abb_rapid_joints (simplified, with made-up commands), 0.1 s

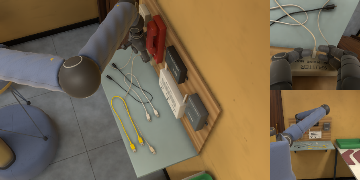R joints -15 115 8 115 -62 13 58, 637 -599 79, 20 3 -98, 37 92 11, 18, tips 0 -21 159, 15 18 160, -15 20 160. Torso joints 567. Base. Camera -102 -1177 1238, 41 34 -85, 64 -77 0
MoveAbsJ [-14.5,115.2,8.2,114.7,-61.5,13.4,58.2], v10, fine, tool0;
g_MoveTo 18.0;
Set_thumb [0.0,-21.3,158.6];
Set_index [15.2,18.2,159.6];
Set_middle [-15.2,20.1,160.2];
Set_torso [566.6];
Set_base [0.0,0.0,0.0];

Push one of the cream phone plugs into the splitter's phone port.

MoveAbsJ [-11.9,112.8,6.8,115.8,-61.6,12.2,58.3], v150, fine, tool0;
g_MoveTo 18.3;
Set_thumb [0.0,-20.9,158.1];
Set_index [15.2,19.1,159.5];
Set_middle [-15.2,20.3,160.3];
Set_base [-0.1,0.1,0.0];
